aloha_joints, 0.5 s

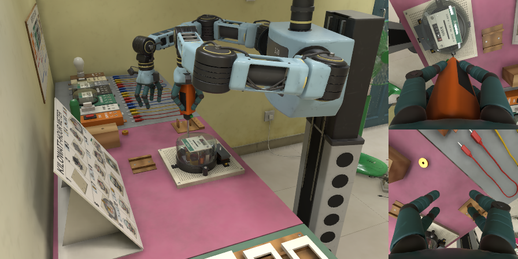R joints 96 48 -100 87 -85 85 -18, 529 -260 127, -2 0 -100, -56 -83 1, 53, tips 19 -32 131, 19 37 132, -19 37 132, -19 -35 131. L joints 98 11 -89 97 -82 92 86, 390 -44 194, 0 0 -100, 100 -1 0, 19, tips 19 17 130, 19 -18 130, -19 -17 130, -19 17 130. Torso joints 675. Base. Camera 447 973 612, -7 -89 -45, -100 8 -1
[1.710, 0.188, -1.546, 1.698, -1.430, 1.599, 1.509, 0.17, 0.019, 0.017, 0.130, 0.019, -0.018, 0.130, -0.019, -0.017, 0.130, -0.019, 0.017, 0.130, 1.668, 0.845, -1.750, 1.515, -1.492, 1.479, -0.312, 0.47, 0.019, -0.032, 0.131, 0.019, 0.037, 0.132, -0.019, 0.037, 0.132, -0.019, -0.035, 0.131, 0.675, 0.000, 0.000, 0.000]

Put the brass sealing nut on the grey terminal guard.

[1.797, 0.372, -1.441, 1.779, -1.316, 1.735, 1.426, 0.04, 0.017, -0.010, 0.116, 0.022, 0.025, 0.098, -0.016, 0.025, 0.099, -0.016, -0.026, 0.098, 1.519, 0.465, -1.726, 0.915, -1.498, 1.396, -1.110, 0.27, 0.019, -0.022, 0.130, 0.019, 0.023, 0.131, -0.019, 0.023, 0.131, -0.019, -0.021, 0.131, 0.675, 0.000, 0.000, 0.000]
